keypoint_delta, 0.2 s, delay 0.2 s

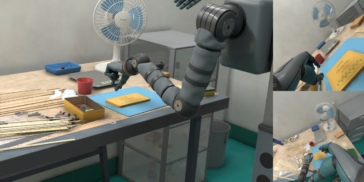R 187 156 1707, -66 55 -52, -32 42 85, 96, tips 15 -12 123, 21 106 124, 4 106 125, -13 107 122, -28 104 102. L -52 500 1672, -30 90 33, 43 43 -79, 9, tips 15 -29 124, 15 -64 126, 7 -44 74, -10 -40 66, -22 -39 60. Camera 584, 2 30 95, 100 -6 0

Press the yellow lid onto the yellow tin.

R500500500500500500500499500 L511505552547515448532528454t500500500i500500500m500500500r500500500l500500500
